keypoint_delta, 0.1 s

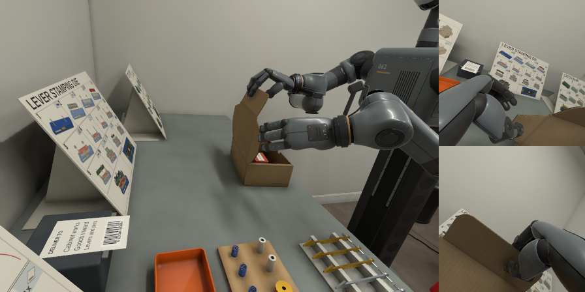R 121 110 736, -74 66 -10, -66 -75 -8, 0, tips 16 36 123, 24 52 124, 6 51 125, -13 52 121. L 150 165 520, -39 47 80, 90 1 43, 33, tips 17 -22 124, 26 -72 125, 6 -72 125, -15 -72 121. Base. Camera 369, 4 38 92, 99 -11 0

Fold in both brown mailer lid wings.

R528536504466458496469445496t501513496i499492497m500496498r500496499 L499501500505500501497500497t500500500i500500500m500500500r500500500 B500500500
